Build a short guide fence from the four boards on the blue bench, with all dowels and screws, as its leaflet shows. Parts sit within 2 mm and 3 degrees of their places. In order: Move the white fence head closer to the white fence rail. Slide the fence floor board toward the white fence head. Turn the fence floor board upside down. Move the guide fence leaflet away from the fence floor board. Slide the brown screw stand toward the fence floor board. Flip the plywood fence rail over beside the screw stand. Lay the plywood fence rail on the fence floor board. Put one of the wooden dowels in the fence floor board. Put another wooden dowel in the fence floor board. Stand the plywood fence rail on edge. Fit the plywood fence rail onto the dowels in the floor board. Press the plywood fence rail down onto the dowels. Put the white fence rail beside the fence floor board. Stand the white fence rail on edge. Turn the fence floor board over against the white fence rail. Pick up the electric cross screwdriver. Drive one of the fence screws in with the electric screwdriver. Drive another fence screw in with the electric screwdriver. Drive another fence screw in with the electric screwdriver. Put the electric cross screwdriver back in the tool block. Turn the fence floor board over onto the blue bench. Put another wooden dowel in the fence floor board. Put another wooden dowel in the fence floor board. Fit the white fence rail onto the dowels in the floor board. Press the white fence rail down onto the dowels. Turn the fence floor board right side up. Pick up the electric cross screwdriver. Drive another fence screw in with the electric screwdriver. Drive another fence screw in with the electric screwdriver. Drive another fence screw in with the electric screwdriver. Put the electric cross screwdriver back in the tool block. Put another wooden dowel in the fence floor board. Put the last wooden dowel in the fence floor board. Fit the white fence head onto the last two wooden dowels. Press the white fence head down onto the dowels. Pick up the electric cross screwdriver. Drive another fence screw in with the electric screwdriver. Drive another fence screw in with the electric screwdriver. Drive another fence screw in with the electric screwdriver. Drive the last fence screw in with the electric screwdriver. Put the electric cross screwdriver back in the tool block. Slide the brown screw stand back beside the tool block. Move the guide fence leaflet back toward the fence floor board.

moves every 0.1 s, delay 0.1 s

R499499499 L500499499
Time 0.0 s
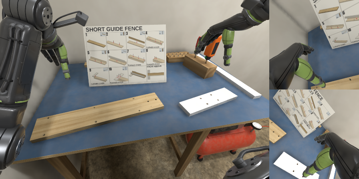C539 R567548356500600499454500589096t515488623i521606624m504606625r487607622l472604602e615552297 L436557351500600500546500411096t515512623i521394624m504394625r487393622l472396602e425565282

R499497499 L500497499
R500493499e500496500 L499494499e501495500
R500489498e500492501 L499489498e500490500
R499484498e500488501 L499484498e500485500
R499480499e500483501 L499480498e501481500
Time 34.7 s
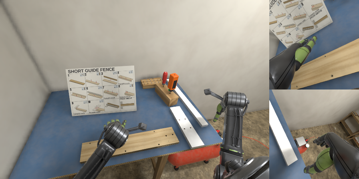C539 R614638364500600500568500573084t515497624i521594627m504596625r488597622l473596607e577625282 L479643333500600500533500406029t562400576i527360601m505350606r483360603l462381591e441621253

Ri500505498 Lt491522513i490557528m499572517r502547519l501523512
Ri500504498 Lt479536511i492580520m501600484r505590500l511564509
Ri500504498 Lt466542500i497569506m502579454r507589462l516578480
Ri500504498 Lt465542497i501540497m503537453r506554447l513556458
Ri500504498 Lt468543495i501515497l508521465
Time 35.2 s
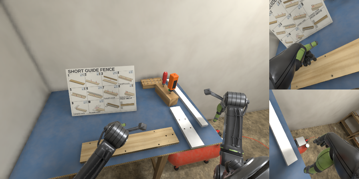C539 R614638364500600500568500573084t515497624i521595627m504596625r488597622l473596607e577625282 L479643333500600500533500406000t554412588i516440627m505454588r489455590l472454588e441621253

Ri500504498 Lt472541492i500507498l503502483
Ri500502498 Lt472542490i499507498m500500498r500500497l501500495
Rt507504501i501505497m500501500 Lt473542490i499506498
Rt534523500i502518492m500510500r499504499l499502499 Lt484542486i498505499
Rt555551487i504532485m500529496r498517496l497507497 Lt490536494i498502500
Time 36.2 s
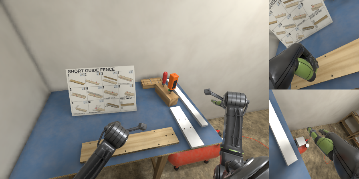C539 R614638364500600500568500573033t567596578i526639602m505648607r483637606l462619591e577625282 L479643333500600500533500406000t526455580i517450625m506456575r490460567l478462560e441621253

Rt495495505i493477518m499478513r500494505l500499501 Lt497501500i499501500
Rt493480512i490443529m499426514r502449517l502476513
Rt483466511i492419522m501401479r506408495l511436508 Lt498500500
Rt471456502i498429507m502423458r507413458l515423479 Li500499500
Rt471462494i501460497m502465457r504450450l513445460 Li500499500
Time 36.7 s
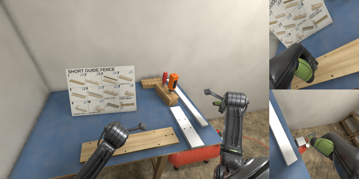C539 R614638364500600500568500573000t548578588i516576629m504560609r487568614l469576604e577625282 L479643333500600500533500406000t522456580i517453624m506456575r490460567l478462560e441621253

Rt480475494m501493481l507480463
Rt489488496i500495499m501498493l504498485 Li500498501
Rt497497498m501499495r500500495l501500494 Li500498501
R495498497500497501500t497498498i500496499r500501496l500500497 L497494498e496497504
R488498494501493503500i500498500m500500498l500500497 L493486497e488493508
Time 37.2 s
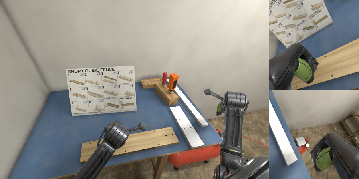C539 R614638364500600500567500574000t523546581i517548625m506544575r490539568l478538562e577625282 L479643333500600500533500406000t521456580i518453624m506456575r490460567l478462560e441621253

R481498490502490505500i499500500 L486482494501500498500e476490507
R476497487502486506500i500501500 L477482490501501496500e466491501
R473497485502484507500 L470487487501502494500e465498490
R472497486502484508500 L467494486502503492500e468504479
R472498486502484508500 L466499486502503491500
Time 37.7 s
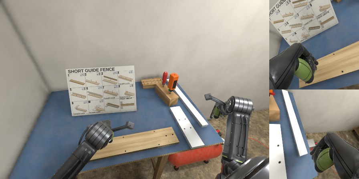C539 R602637358489599502548503587000t521544580i518546624m506544574r490540566l478538560e576627276 L468636328507600502532500405000t521456580i518453624m506456575r490460567l478462560e427618253

R473498486502484508500 L465500487502503491500
R473498486502484508500i500502501 L465500487502503491500
R472498487502484508500 L465499486503502491500
R472498487502484507500 L465499486503502491500
R473498487502484507500 L465500486502503491500
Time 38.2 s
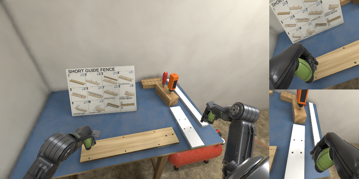C539 R587637351475597501520505598000t521544580i518547624m506544574r490540566l478538560e574630270 L450636322523597506527499404000t521456580i518453624m506456575r490460567l478462560e412620236

R473498487502484508500 L465500486502503491500
R472498487501484508500 L465501486503503491500
R474500487501484508500 L467506487503502492500
R476502488502484508500 L470514488502501493500
R478514489502487506500 L477522490501501495500
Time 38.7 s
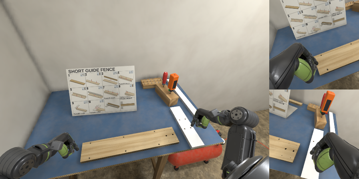C539 R572637345462592494489502599000t521545580i518548625m506544574r490540566l478538560e572631266 L433638315538592509521500402000t521456580i518453624m506456575r490460567l478462560e400618219

R479529491501493503500e490505479 L486529493
R484533493e498502474 L492529496
R491529495500499501500e506499476 L495522497
R496519497e506498485 L497513498
Re502499493
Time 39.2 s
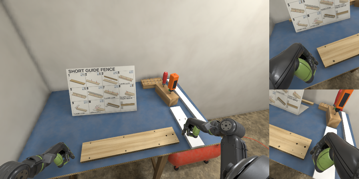C539 R564650341458590491479500598000t521545580i518548625m506544574r490540566l478538560e571632256 L427651313542591509520500402000t521456580i518453624m506456575r490460567l478462560e399618210

R500500499
R499499499
hold
R499504499e503499496 L502504499
R498513497e507497490 L506512500
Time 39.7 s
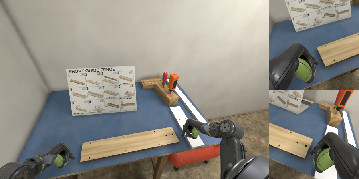C539 R563652341458590491479500598000t521545580i518548625m506544574r490540566l478538560e571632255 L427652313541591509521500402000t521456580i518453624m506456575r490460567l478462560e400618210

R497518496e509496486 L509517500
R496519496e510495486 L510516500
R495514496e506496489 L509511501
R493507497e500499493 L508505501
R492501498e498500496 L508501501
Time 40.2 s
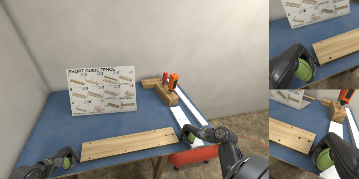C539 R561660339458590491479500598000t521545580i518548625m506544574r490540566l478538560e575630249 L431659313541591509520500402000t521456580i518453624m506456575r490460567l478462560e403621210

R491499497e501499495 L508499501
R491499497e502499496 L509499500500501499500i499499500
Re500500498 L509499500
hold
Li499497501
hold
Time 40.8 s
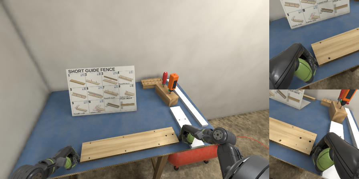C539 R560661339460591492480500598000t521545580i517548625m506544574r490540566l478538560e576629247 L432660314540591508521500402000t521456580i517454624m506456575r490460567l478462560e404622211

R492497498 L508496500
R492492499i500499500 L507492501
R493486501 L506486504
R493481503 L506481506
R492479505i500497499 L506479508i500501500
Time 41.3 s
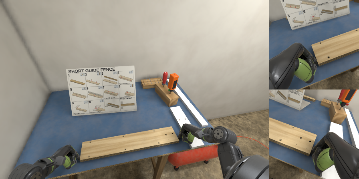C539 R560658339460591492480500598000t521545580i517550625m506544574r490540566l478538560e577629248 L432657314540591508521500402000t521456580i517450625m506456575r490460567l478462560e403621211

R492479508 L505479510
R491480510 L505481512
R491481511i501496499 L504482514i500501500
R490482513 L504483515i500501500
R489484514 L503485517
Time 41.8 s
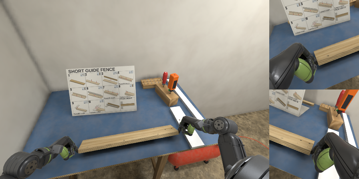C539 R559649345460591492480500598000t521545580i517549625m506544574r490540566l478538560e580628255 L430647319540591508521500402000t521456580i517451625m506456575r490460567l478462560e402619218

R489486515 L503488518
R488488517 L503490519
R488491518 L503493519
R488493518 L503495520
R488495518500500501500 L503497520
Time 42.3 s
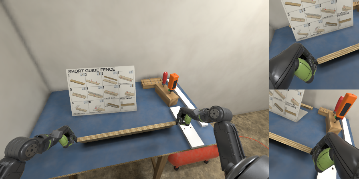C539 R556643354459591491480500598000t521545580i517547624m506544574r490540566l478538560e581627266 L428642329540591509521500402000t521456580i518454624m506456575r490460567l478462560e402617228

R487495518i500501500 L503499520
R487497518 L503501520
R487499519 L503502520i500498501
R487501518 L503505519
R487504518i500501500 L503507519i499496501
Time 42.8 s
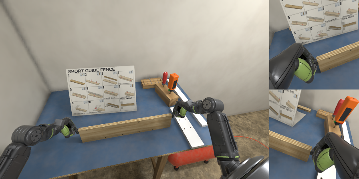C539 R554642366460591492481500598000t521544580i517546624m506544574r490540566l478538560e580625277 L425641340541591509521500402000t521456580i518454624m506456575r490460567l478462560e403614238

R487507517e489500516 L503509519
R487508515e488501514 L504511518
R488510514 L504512516
R489511513 L506512514501501499500
R490512511 L506513513i500497501
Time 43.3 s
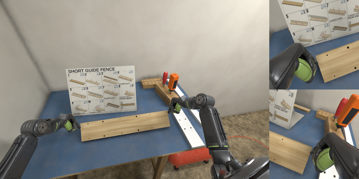C539 R551647375460591491480501598000t521544580i517546624m506544574r490540566l478538560e577624284 L423646350541591508521499402000t521456580i517452624m506456575r490460567l478462560e407611246

R490514510i500501500 L507515512
R491515508 L507516510
R491515506 L507515508
R491513504i500502500 L508513506
R492511501 L508511504
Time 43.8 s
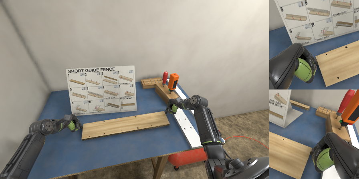C539 R549655381460591491480501598000t521544580i517546624m506544574r490540566l478538560e574624288 L421656355541591508521499402000t521456580i517451625m506456575r490460567l478462560e411610251

R492507499 L509509501
R492503499 L509506500500501499500
R495503498 L506503500
R500502499 L501502499i499495501
R505497499 L496497498
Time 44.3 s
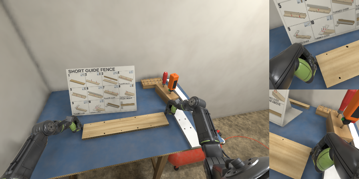C539 R549658383459591492480500598000t521544580i518545624m506544574r490540566l478538560e573624290 L421659357541591509521500402000t521456580i517453624m506456575r490460567l478462560e413610254

R509487500i499504501 L491488497
R510473500i499502501 L489474496
R508461499i500501500 L491461496i500498501
R505466499i500502501 L493465497
R502483499 L497483498i500499500
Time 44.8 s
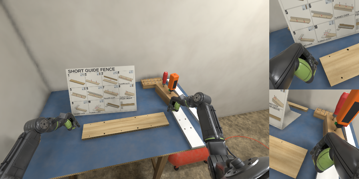C539 R553649383459591491480500598000t521544580i517547624m506544574r490540566l478538560e577621291 L418649355541591509520500402000t521456580i517452624m506456575r490460567l478462560e409608251

Ri500501500 Li500501500
L500499500
Li500501500
R498492496i500498500 L501491496e495497498
R496483493 L504480492
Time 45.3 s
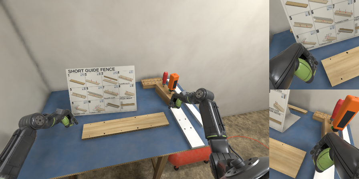C539 R554645383459591491480500598000t521545580i518548624m506544574r490540566l478538560e578620292 L417645355541591508520500402000t521456580i517452625m506456575r490460567l478462560e408607252

R491476488502499499500 L510474482501501502500
R484474481504498497500i500501500 L518476469503503505500
R478479474506497495500 L524481460505506508500
R474486470508495493500e495512479 L526488457506507510500
R472491468509494492500 L527492456506507510500
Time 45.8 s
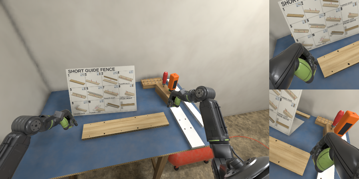C539 R548635376463593496477496597000t521545580i518547624m506544574r490540566l478538560e579622287 L424635344535593511516506401000t521456580i517452624m506456575r490460567l478462560e402610241

R472492467510494492500 L528493455506507510500
R472493467510494492500 L528492455506507511500
R472493467510494491500 L528492455506507511500
R472492467510494491500 L528493455505507511500
R472492467510494492500 L528493456505507511500
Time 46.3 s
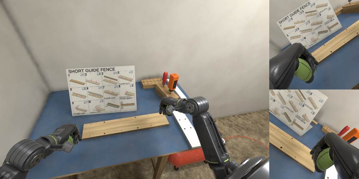C539 R534631360478597510465482592000t521545580i518548624m506544574r490540566l478538560e577628274 L439631321517597519501519402000t521456580i517452624m506456575r490460567l478462560e399616224

R476494472509495493500 L524494461505507509500
R482495479507496495500 L518496470504505507500
R489496487504498497500 L511497482502503504500
R496498494 L505498493
hold
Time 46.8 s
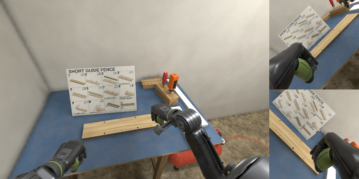C539 R523628348488596523456474586000t521545580i518548624m506544574r490540566l478538560e575630266 L449628304504596526488526404000t521456580i517452624m506456575r490460567l478462560e400618214

R500500500
hold
hold
hold
Le513510496
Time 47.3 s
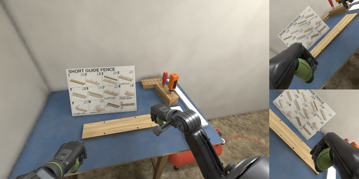C539 R523628347488597523456474586000t521545580i518548624m506544574r490540566l478538560e575630265 L450628304504597525488526404000t521456580i517452624m506456575r490460567l478462560e400618214

Le528520492
Le536524492
L500500499501500501500e539523493
Le542521494
Le544518496
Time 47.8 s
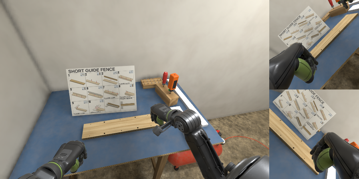C539 R523628347488597523456474586000t521545580i518548624m506544574r490540566l478538560e575630265 L450628304504597526487526404000t521456580i517452624m506456575r490460567l478462560e414627211

Le544514499
Le531508500
hold
hold
hold
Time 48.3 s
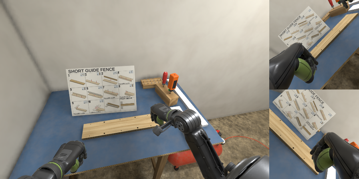C539 R523628348488596523456474586000t521545580i518548624m506544574r490540566l478538560e575630265 L450628304503597526487526404000t521456580i517452624m506456575r490460567l478462560e431634210

B502500503
B507500513
B515499527
B524499542
B531499553
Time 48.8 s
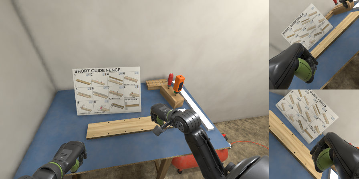C539 R523628348488596524456473586000t521545580i518548624m506544574r490540566l478538560e575630264 L449628304503596526487527404000t521456580i517452624m506456575r490460567l478462560e430634211

B536500562
B539500569
B541500573
B541500573
B540501571
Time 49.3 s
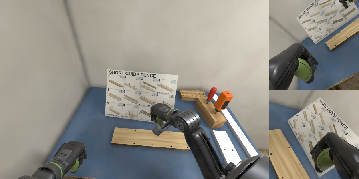C539 R523628347488597523456474586000t521545580i518548624m506544574r490540566l478538560e576630261 L449628304503597526487526404000t521456580i517452624m506456575r490460567l478462560e431634209

B537500565
B532500556
L500498498500500500500 B526500545
L501498497 B518500533
B510499519
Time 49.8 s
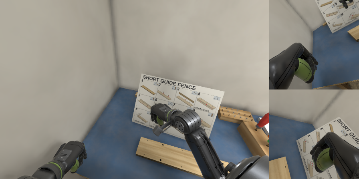C539 R523628347488597523456474586000t521545580i518548624m506544574r490540566l478538560e576630262 L450628303504597526487526404000t521456580i517452624m506456575r490460567l478462560e431634209

hold
hold
hold
hold
hold
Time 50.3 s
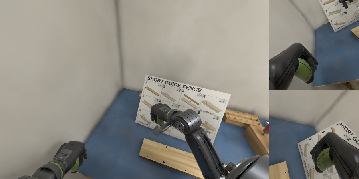C539 R523628348488596523456474586000t521545580i518548624m506544574r490540566l478538560e575630265 L450628304503597526487526404000t521456580i517452624m506456575r490460567l478462560e431634210

hold
hold
hold
hold
Rt500500506i499506502m500500503
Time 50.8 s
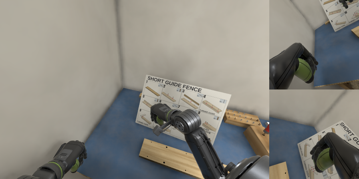C539 R523628348488597523456474586000t521545580i518548624m506544574r490540566l478538560e575630265 L450628304504597526487526404000t521456580i517452624m506456575r490460567l478462560e431634210

Rt499494526i499524505m499502518r500498511l501499504
Rt496471542i500538504m498522541r499508536l501500524
Rt495448537i502547499m498547547r498542554l497522545
Rt496452520i504533497m499559532r498560544l493556542
Rt498470502m500544511r499554520l493564519
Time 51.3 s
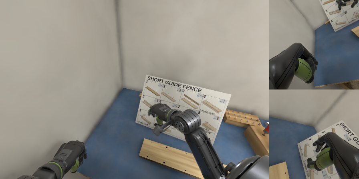C539 R523628348488597523456474586058t516509625i518591628m504573621r488559614l476545596e575630265 L450628304504597526487526404000t521456580i517452624m506456575r490460567l478462560e431634210

Rt499487497i503509497r500532501l497541500
Rm500507499r500515498l501515494
Rl501506497
Rl500506497
Rl499506497
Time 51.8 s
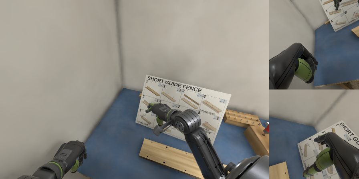C539 R523628348488597523456474586096t515488623i521601626m504606625r488607622l473599605e575630265 L450628304504597526487526404000t521456580i517452624m506456575r490460567l478462560e431634210

Rl499504498
hold
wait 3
R500486500t500506501i500499500m500496500r500496500l500498501
R501472501t500517502i500491500m500488500r500488500l501491505
R501459502t500516501m500488500l501492504
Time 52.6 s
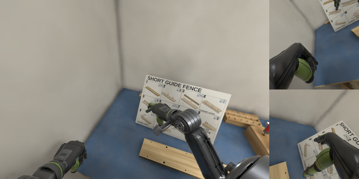C539 R523626348488597523456474586096t515489623i521601626m504605625r488606622l472604602e575630267 L450628304504597526487526404000t521456580i517452624m506456575r490460567l478462560e431634210

R501451502t500513500i500494499m500488500r500489500
R501448502t500510500i500493499m500488500r500489500l500493503
R501448502t500512500i500490500m500488500r500489500l500493503
R501447502t500508500i500490500m500488500r500489500l500492502e508465557
R501447502i500490500m500495500r500490500l500489501e524452554
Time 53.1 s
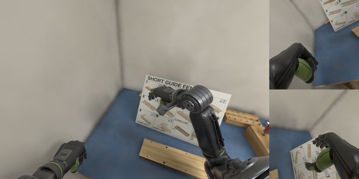C539 R523601349488596523456474586061t515510625i521587626m504586625r488587622l472592608e574623292 L450628304503597526487526404000t521456580i517452624m506456575r490460567l478462560e431634210

R503449504t500503500i500496500m500495500r500495500l500490500e531443546
R505452509499501500500t500499500i500500499m500499500r500496500e530440536
R509464520496505500500t501515498i500493499m500495499e529443523
R513478532492509500500t500501500i500498500m500498500e527449513
R516491542489512501500t501517497i500490499m500495499e520459507
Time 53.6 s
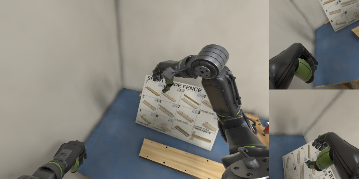C539 R525577353489597522457475587049t515515624i521579625m504578625r488578622l472580609e588593314 L450628304503597526487526404000t521456580i517452624m506456575r490460567l478462560e431634210

R519498547489513501500t500494501i500502501m500501501e505474508
R519501548489512501500i500502500
R519503548489512500500
R520504544489513500500
R522504536489513500500
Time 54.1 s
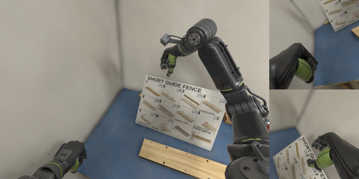C539 R536575379491600501480497598044t515518625i521576625m504577626r488577622l472579609e589579321 L450628304503597526487526404000t521456580i517452624m506456575r490460567l478462560e431634209

R521504521489513499500e492487509
R518503509489513499500e499484505
R519503500489513499500e504486501
R520503496489513500500e507486499
R520504495489513500500e506488499
